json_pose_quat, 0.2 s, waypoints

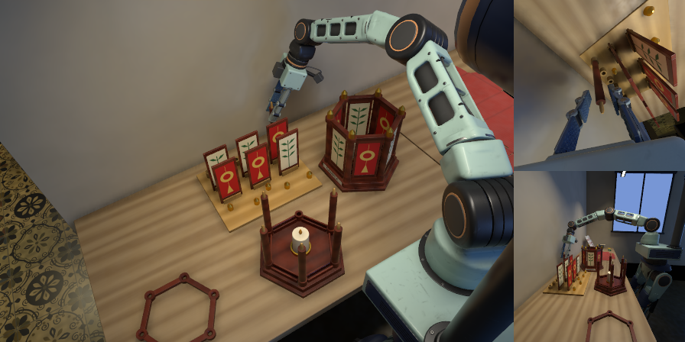R 731 8 170, 16 40 -90, -93 37 0, 41. Base. Camera -135 446 984, 61 -25 -75, -48 -87 -10
{"arm": {"position": [0.731, 0.008, 0.170], "rotation": [0.182, -0.546, 0.809, 0.123], "gripper": 0.041}, "base": [0.000, 0.000, 0.000]}

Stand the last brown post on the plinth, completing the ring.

{"arm": {"rotation": [0.182, -0.545, 0.809, 0.122]}}
